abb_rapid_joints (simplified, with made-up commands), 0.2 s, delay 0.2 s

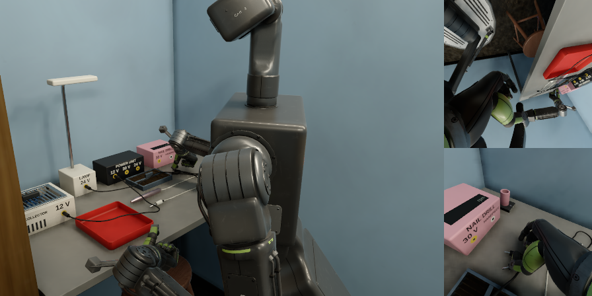R joints 4 44 13 84 1 -84 109, 398 -662 18, 38 -17 -91, -42 -91 -1, 15, tips 17 26 107, 17 68 108, 6 43 74, -10 41 66, -21 39 60. L joints -16 13 -17 130 65 -79 128, 260 -32 98, 11 -97 19, 12 21 97, 14, tips 17 -27 106, 17 -67 107, 7 -44 74, -10 -41 66, -22 -39 59. Torso joints 426. Base. Camera -28 733 624, 16 -93 -33, -98 -18 2
T_ROB_R: MoveAbsJ [4.1,44.3,12.9,83.6,1.2,-84.1,108.8], v10, fine, tool0;
T_ROB_R: g_MoveTo 14.5;
T_ROB_R: Set_thumb [17.0,26.2,106.8];
T_ROB_R: Set_index [17.3,68.0,107.8];
T_ROB_R: Set_middle [6.2,43.4,74.2];
T_ROB_R: Set_ring [-9.5,40.6,66.2];
T_ROB_R: Set_little [-21.1,38.9,59.5];
T_ROB_L: MoveAbsJ [-15.6,12.8,-16.6,129.6,65.3,-79.2,128.0], v10, fine, tool0;
T_ROB_L: g_MoveTo 14.1;
T_ROB_L: Set_thumb [17.0,-26.6,106.2];
T_ROB_L: Set_index [17.4,-67.4,107.5];
T_ROB_L: Set_middle [6.7,-44.0,73.6];
T_ROB_L: Set_ring [-9.7,-40.6,65.8];
T_ROB_L: Set_little [-21.7,-39.2,59.0];
Set_torso [426.1];
Set_base [0.0,0.0,0.0];

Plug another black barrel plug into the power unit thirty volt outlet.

T_ROB_R: MoveAbsJ [15.0,41.7,8.7,75.4,-3.7,-94.0,113.6], v300, fine, tool0;
T_ROB_R: g_MoveTo 14.9;
T_ROB_R: Set_thumb [17.0,26.1,106.8];
T_ROB_R: Set_index [17.2,67.3,108.0];
T_ROB_R: Set_middle [6.2,43.3,74.3];
T_ROB_R: Set_ring [-9.5,40.7,65.8];
T_ROB_R: Set_little [-20.9,38.8,59.5];
T_ROB_L: g_MoveTo 14.5;
T_ROB_L: Set_thumb [17.3,-26.0,106.3];
T_ROB_L: Set_index [17.4,-67.5,107.4];
T_ROB_L: Set_middle [6.7,-44.0,73.3];
T_ROB_L: Set_ring [-9.8,-40.8,65.3];
T_ROB_L: Set_little [-21.4,-39.3,58.6];
Set_base [-0.1,0.0,0.0];
